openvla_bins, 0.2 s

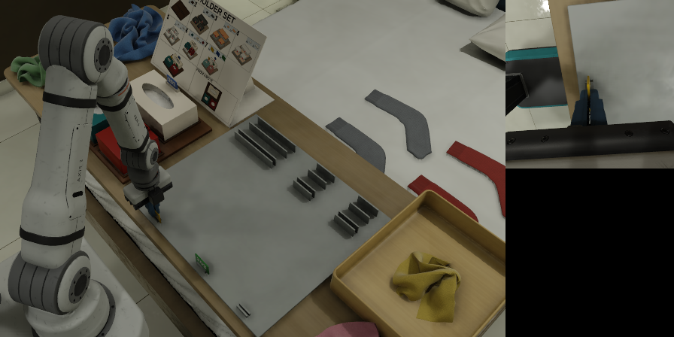R -257 109 1356, 0 65 76, 75 -51 43, 2. Camera 1145, 0 -65 -76

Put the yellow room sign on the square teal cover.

128 118 119 128 128 128 0
